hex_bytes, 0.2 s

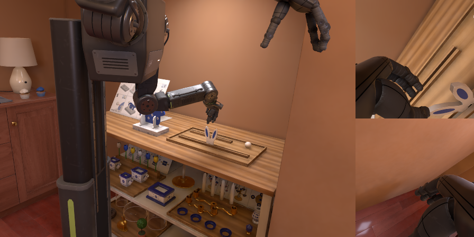R 221 2 534, 0 100 0, 99 0 -12, 81, tips 13 -10 103, 18 89 104, 3 90 105, -11 90 102, -24 88 86. L 183 396 1277, -20 97 14, -59 0 -81, 22, tips 13 -22 105, 20 -57 105, 5 -56 105, -9 -34 55, -18 -33 50. Base. Camera 532, 1 29 96, 100 -5 0

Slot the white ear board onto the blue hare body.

80080080080080080000080080080080080080080080080080080080080080080081181480C800800800B74800800800800800800800800800800800800800800800800800800
